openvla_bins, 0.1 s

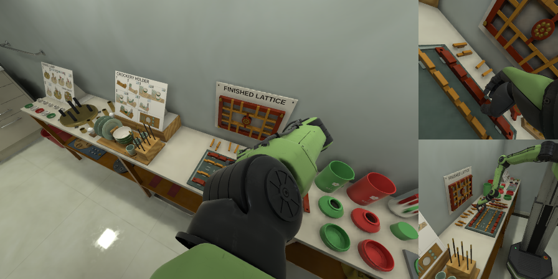R 178 138 899, 8 65 75, 13 -76 64, 23, tips 15 28 124, 23 66 126, 6 66 126, -10 40 66. Base. Head -65 48. Camera 822, 0 -67 -74

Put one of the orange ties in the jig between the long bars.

131 120 136 126 116 109 63 128 128 128 128 128 128 128 128 128 128 128 128 128 128 128 128 128
